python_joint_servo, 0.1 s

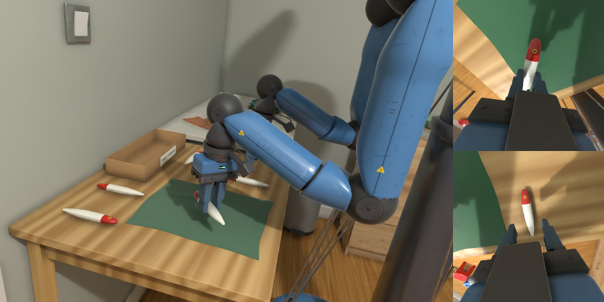R joints -23 -8 126 0 -113 21, 363 -95 856, 9 4 -100, 5 -100 -3, 54. L joints -4 -8 123 0 -112 -35, 381 197 841, 6 0 -100, -63 -78 -4, 23. Torso joints 660. Base. Camera 170 798 1220, 28 -89 -36, -94 -33 11
right.servo_j([-0.405, -0.135, 2.198, -0.001, -1.965, 0.359])
right.gripper.move(0.054)
left.servo_j([-0.067, -0.137, 2.155, -0.006, -1.962, -0.618])
left.gripper.move(0.023)
torso.move(0.660)
base.move(0.000, 0.000, 0.000)

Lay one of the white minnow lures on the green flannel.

left.servo_j([-0.104, -0.109, 2.130, 0.000, -1.965, -0.727])
left.gripper.move(0.015)
